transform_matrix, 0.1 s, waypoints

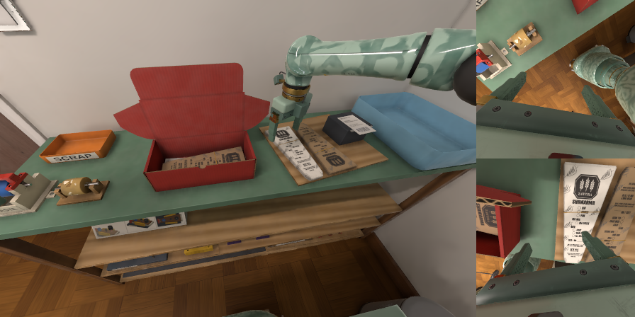R 587 -234 125, 1 0 -100, 42 -91 0, 99. L 406 367 230, 4 -9 -100, -70 -71 3, 110. Base. Head -10 46. Camera 182 -13 449, 69 -12 -72, -17 -99 0
right matrix: 0.909 0.417 0.011 0.587 0.417 -0.909 0.004 -0.234 0.011 0.001 -1.000 0.125; gripper: 0.099
left matrix: 0.710 -0.703 0.039 0.406 -0.698 -0.711 -0.087 0.367 0.089 0.035 -0.995 0.230; gripper: 0.110
base: 0.000 0.000 0.000
head: -0.168 0.801

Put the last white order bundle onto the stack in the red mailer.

right matrix: 0.978 0.206 0.009 0.610 0.206 -0.978 0.003 -0.281 0.009 -0.001 -1.000 0.116
left matrix: 0.713 -0.701 0.039 0.405 -0.696 -0.713 -0.088 0.367 0.090 0.036 -0.995 0.230
head: -0.161 0.801
